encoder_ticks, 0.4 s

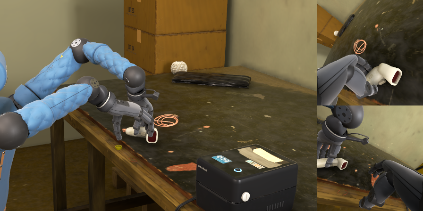R joints 133 5 -89 82 -102 59 -118, 619 151 105, 10 26 -96, 86 46 22, 77, tips 16 0 123, 28 93 125, 6 93 124, -17 93 121. L joints -18 142 40 95 109 -97 115, 571 356 38, -16 -16 -97, -12 -98 18, 36, tips 17 -20 123, 26 -73 125, 6 -72 124, -14 -68 121. Torso joints 130. Camera 1136 -1309 670, -27 92 -29, 96 29 2
3557,2101,1038,2984,888,2714,700,77,16,0,123,28,93,125,6,93,124,-17,93,121,1842,3666,2498,3128,3284,939,3355,36,17,-20,123,26,-73,125,6,-72,124,-14,-68,121,130

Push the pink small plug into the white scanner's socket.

3557,2101,1039,2984,888,2714,700,76,17,0,123,28,94,125,6,93,124,-16,93,121,1825,3703,2469,3059,3397,884,3561,21,20,-45,117,25,-57,121,6,-64,122,-15,-64,120,130
